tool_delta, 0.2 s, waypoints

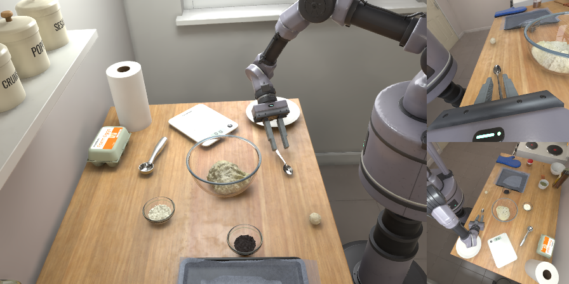R 163 764 925, 18 57 -80, -98 0 -22, 28. Camera 813, -4 62 78, 100 6 0

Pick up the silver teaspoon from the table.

R500500500500499500500
